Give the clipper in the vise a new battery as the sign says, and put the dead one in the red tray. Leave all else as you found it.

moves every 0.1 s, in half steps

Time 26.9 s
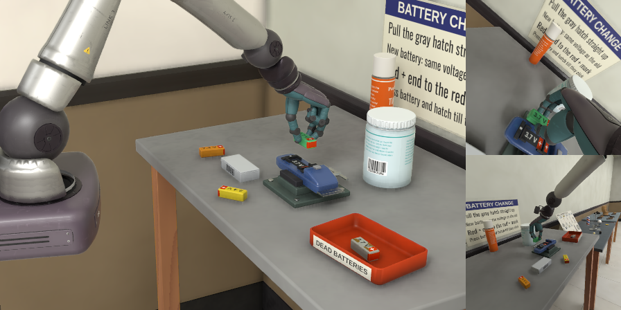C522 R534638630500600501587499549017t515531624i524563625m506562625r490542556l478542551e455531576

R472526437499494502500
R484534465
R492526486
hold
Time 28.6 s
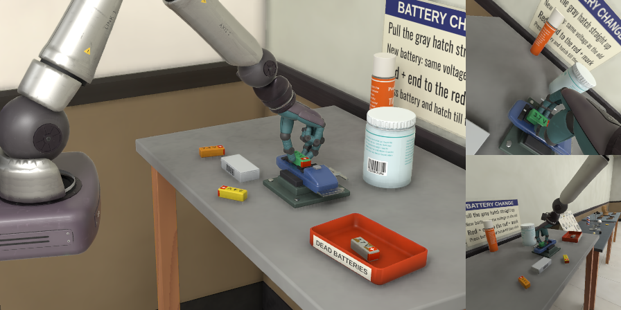C522 R532646624500600500588500547020t515529624i523564625m506563626r490542556l478542551e456532576

Rt500496500i501505500m500505500
Rt500494500i500507500m500508500r500500503l500498504
R499500497i500505500m500506500r500499504l500499503
Rt500498500m500503500r500498507l501498506
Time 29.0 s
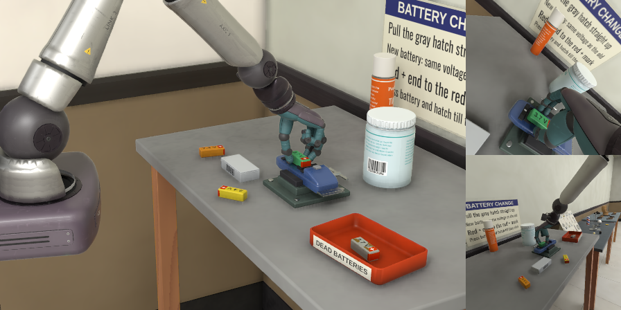C522 R532646624500600500588500547032t515523624i524570625m506570626r490542559l478540554e456532576

Rr500499504l501499504
R499496497r500501504l500500503
R498490499r500500502l500500502
R498470499r500500502
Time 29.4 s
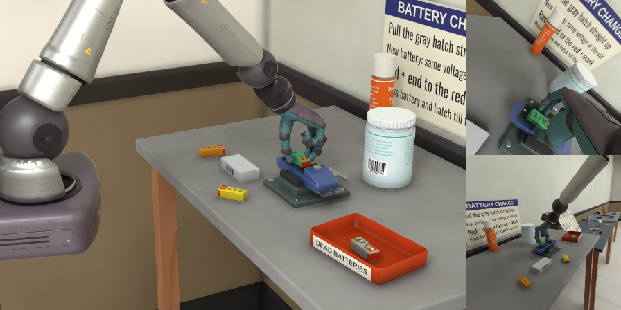C522 R532646624500600500588500547032t515523624i524570625m506570626r490541564l478540558e456532576

R498450499
R506450501r500499501l501500501
R515466502r500499501l501500501
R525490505
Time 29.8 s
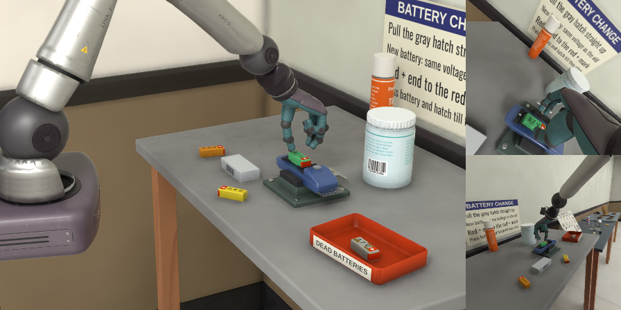C522 R533639625500600500588500547032t515523624i524570625m506570626r490540565l479539559e454530573

R530506508r500500501
R522510506
R512506503
R503502499
